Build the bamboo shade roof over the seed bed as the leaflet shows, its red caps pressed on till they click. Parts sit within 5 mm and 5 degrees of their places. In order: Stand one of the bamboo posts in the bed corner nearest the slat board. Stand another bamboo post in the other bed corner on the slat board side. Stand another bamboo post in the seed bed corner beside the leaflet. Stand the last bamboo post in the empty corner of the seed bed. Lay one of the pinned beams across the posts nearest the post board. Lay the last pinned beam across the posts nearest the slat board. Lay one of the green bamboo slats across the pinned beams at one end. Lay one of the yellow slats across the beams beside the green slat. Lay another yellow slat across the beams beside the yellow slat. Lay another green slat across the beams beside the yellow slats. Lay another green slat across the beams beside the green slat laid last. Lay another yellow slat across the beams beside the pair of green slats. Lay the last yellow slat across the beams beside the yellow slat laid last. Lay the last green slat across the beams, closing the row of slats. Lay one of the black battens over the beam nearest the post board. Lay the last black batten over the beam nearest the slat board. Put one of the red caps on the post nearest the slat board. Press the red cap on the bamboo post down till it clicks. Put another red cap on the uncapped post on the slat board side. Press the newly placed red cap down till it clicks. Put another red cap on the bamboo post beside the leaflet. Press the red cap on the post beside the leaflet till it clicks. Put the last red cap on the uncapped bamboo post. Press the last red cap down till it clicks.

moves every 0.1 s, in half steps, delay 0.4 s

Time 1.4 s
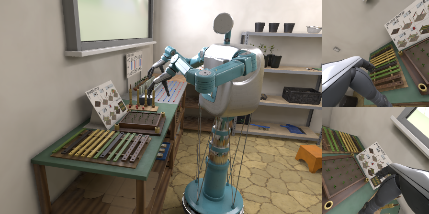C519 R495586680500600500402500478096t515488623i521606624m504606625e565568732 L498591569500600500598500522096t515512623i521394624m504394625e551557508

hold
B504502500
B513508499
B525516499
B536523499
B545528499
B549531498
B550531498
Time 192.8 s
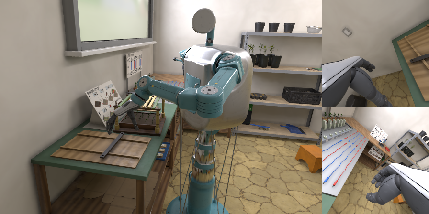C519 R559595758499600501550500587027t515526625i521568626m504568625e566581677 L460605474500600500597500525096t515512623i521394624m504394625e539558437

B483458463
B487468472
B492479482
hold
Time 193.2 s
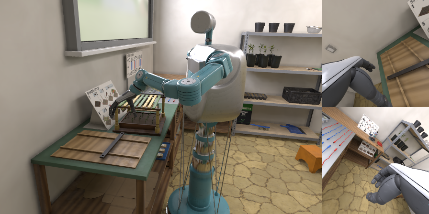C519 R598595787499600500563501578027t515526625i521568626m504568625e589581703 L453605523500600500600500509096t515512623i521394624m504394625e526558469

hold
hold
hold
hold
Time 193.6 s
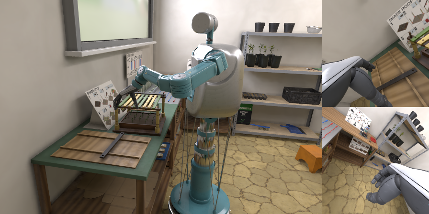C519 R621595800498600500570501572027t515526625i521568626m504568625e604581717 L453604550500600499600500500096t515512623i521394624m504394625e521558490

R501502503
hold
hold
hold
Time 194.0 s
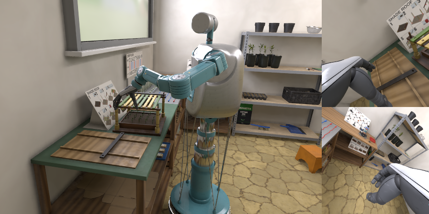C519 R620595799499600501570500572027t515526625i521568626m504568625e604581717 L453605549500600500600500500096t515512623i521394624m504394625e521558490

hold
L486522501500504500500t500495501i500505501m500506500
L469550501500508500500t500489501i500511501m500511500
L451582501500512500500t500489501i500512501m500512500
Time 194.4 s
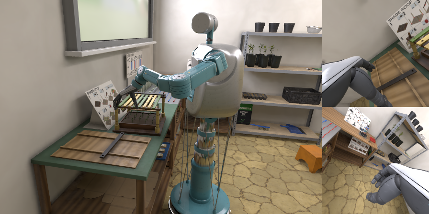C519 R620595799499600501570500572027t515526625i521568626m504568625e604581717 L453605550500600500600500500096t515512623i521394624m504394625e521558490

L440604500500514500500t500488500i500512500m500512500
L439618497500514500500t500488500i500511500m500512500
L444624493501516503500t500488500i500511500m500512500e484542547
L454624487501516503500t500487500i500511500m500512500e486540548
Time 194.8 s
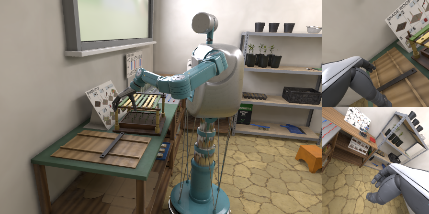C519 R621595799499600501570500572027t515526625i521568626m504568625e604581717 L450609550500600500600500497092t515507624i521400625m504399625e520560491

L467616485501514503500t500489500i500511500m500512500e489538547
L480584491499510502500t500490500i500512500m500512500
L491550495t500491500i500511500m500511500
L497524498t500492500i500506500m500505500
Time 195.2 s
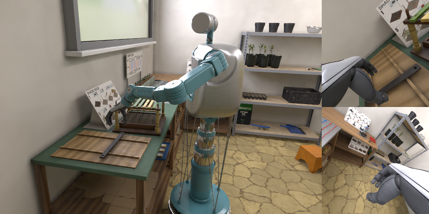C519 R620595799499600501570500572027t515526625i521568626m504568625e604581717 L438633549501600500599499487062t515492624i521415626m504415625e517569500

L498512499t500497500i500503500m500503500
Lt500497500i500501500
L500502500t500495499i500505499m500503499
Lt500498500i500501500m500501500
